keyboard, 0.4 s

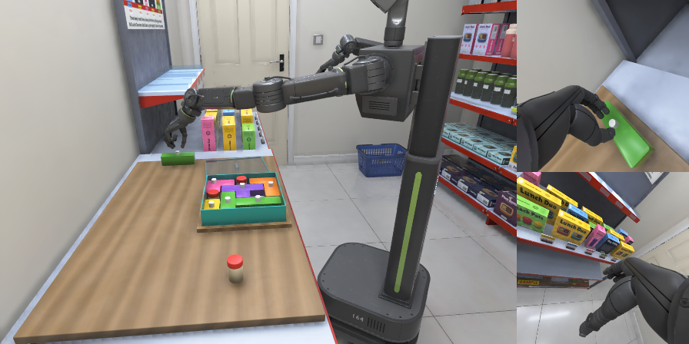R 332 249 1685, 0 100 0, -85 0 53, 81, tips 13 -10 103, 18 89 104, 3 90 105, -11 90 102, -24 88 86. L -313 398 1176, 1 100 1, 100 -1 -10, 23, tips 13 -22 104, 20 -57 106, 6 -58 105, -8 -34 56, -18 -33 50. Base. Camera 490, -1 40 92, 100 2 0

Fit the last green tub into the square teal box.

L> f1 x1
